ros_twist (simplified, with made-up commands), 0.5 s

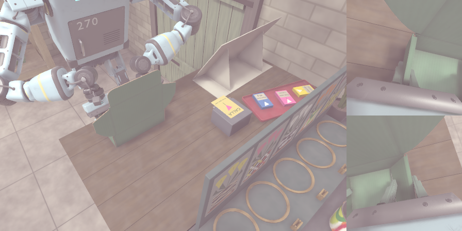R 488 -190 56, 48 1 -88, 0 -100 -1, 41. L 492 20 20, 46 0 -89, 0 -100 0, 9. Base. Camera 1097 -353 736, -54 42 -73, 61 79 0

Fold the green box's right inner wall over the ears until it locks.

right_twist: {linear: {x: 0.004, y: -0.026, z: -0.026}, angular: {x: -0.02, y: 0.00, z: 0.01}}
right_gripper: {position: 0.000}
left_twist: {linear: {x: 0.000, y: 0.000, z: 0.000}, angular: {x: 0.00, y: 0.00, z: 0.00}}
left_gripper: {position: 0.000}
cmd_vel: {linear: {x: 0.000, y: 0.000}, angular: {z: 0.000}}
